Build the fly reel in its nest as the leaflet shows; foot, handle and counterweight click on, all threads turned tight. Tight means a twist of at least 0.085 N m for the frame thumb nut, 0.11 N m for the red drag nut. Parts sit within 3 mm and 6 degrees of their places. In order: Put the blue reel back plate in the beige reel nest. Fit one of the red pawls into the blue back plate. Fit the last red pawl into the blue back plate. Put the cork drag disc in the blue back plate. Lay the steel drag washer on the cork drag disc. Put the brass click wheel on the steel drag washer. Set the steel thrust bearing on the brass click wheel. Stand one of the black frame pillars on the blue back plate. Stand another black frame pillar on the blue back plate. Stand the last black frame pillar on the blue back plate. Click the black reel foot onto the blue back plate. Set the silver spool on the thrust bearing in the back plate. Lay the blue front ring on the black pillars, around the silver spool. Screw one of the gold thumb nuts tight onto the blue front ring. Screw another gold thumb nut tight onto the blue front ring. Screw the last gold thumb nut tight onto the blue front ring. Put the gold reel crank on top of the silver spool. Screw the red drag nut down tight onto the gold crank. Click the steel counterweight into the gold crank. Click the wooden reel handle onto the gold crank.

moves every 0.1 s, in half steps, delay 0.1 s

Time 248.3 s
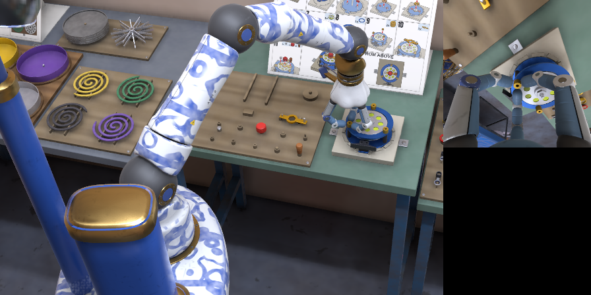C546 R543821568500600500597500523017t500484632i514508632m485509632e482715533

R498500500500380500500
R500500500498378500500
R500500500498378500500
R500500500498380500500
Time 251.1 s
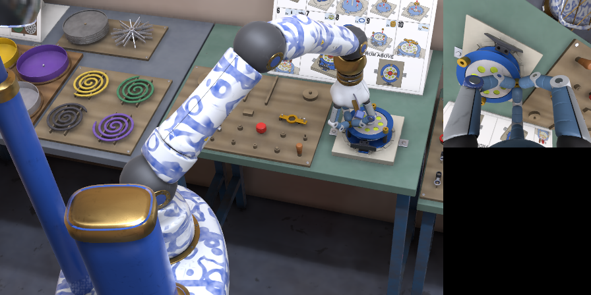C546 R542820568500600500413500549008t500488632i511506632m490506632e494715517

R498500500500622502500
R498500500500620502500
R500500500502620500500
R500500500502620500500
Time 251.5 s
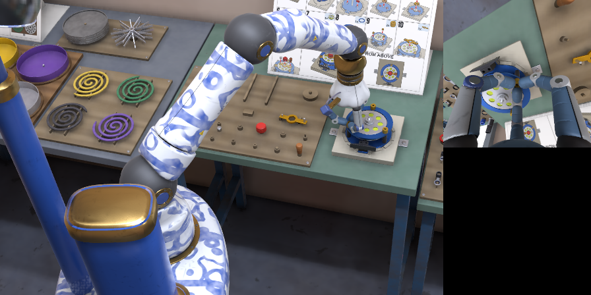C546 R542820568500600500482500598008t500488632i511506632m490506632e490714523

R500500500500620500500
R500500500500622502500
R500500500502620500500
R500500500502620500500
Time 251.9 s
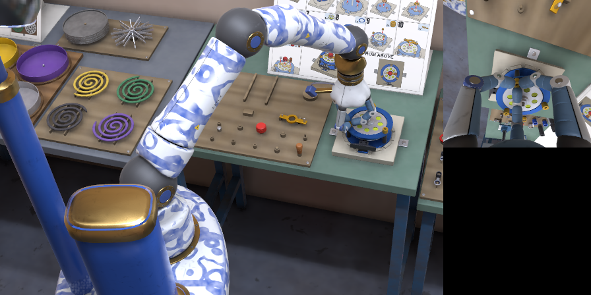C546 R543820568500600500564500577008t500488632i511506632m490506632e486714528

R500500500502620500500
R500500500502622500500
R500500500500622500500
R500500502500620502500
